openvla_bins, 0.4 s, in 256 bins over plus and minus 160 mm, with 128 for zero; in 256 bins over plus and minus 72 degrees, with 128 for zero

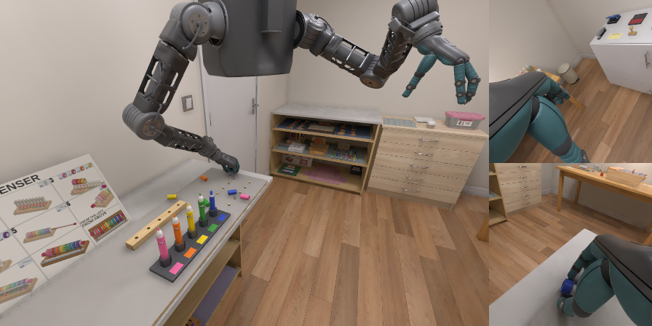R -68 42 1171, 7 66 75, 99 6 -14, 20, tips 16 22 124, 16 72 125, 6 43 74, -10 40 66. L 475 -170 554, 1 90 43, -56 -35 75, 96, tips 15 12 123, 21 -106 124, 4 -106 125, -13 -107 122. Base. Camera 570, -1 -90 -43

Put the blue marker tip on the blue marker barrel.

128 128 128 128 128 128 12 128 135 126 128 122 127 128 128 124 128 128 124 128 128 128 128 128 128 255 128 128 128 128 128 128 128 128 128 128 128 128 128 128 128
